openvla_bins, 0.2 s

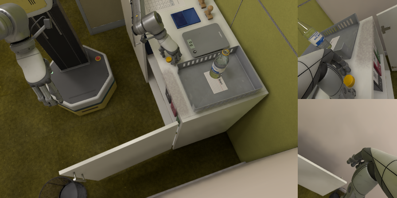R -316 -47 761, 4 37 93, 32 88 -36, 104, tips 9 -10 133, 25 112 135, 7 113 135, -11 113 131. L 103 -214 1214, 4 37 93, -82 -53 24, 44, tips 14 -21 134, 25 -80 135, 6 -81 135, -11 -82 131. Camera 1867, -4 -37 -93

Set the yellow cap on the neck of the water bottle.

128 128 128 128 128 128 255 128 128 128 128 128 128 128 128 128 128 128 128 128 129 130 128 128 128 108 128 128 128 128 128 128 128 128 128 128 128 128
